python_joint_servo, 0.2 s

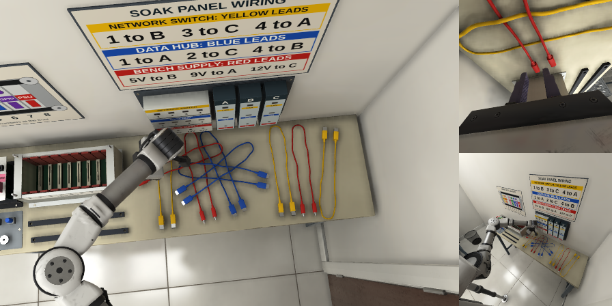R joints -34 104 108 92 94 93 41, 798 16 42, 6 46 -89, -99 11 0, 29. Torso joints 603. Base. Camera 491 -165 1189, 24 -6 -97, -25 -97 0
arm.servo_j([-0.593, 1.820, 1.886, 1.598, 1.645, 1.617, 0.710])
arm.gripper.move(0.029)
torso.move(0.603)
base.move(0.000, 0.000, 0.000)

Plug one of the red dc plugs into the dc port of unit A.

arm.servo_j([-0.593, 1.803, 1.902, 1.597, 1.662, 1.600, 0.705])
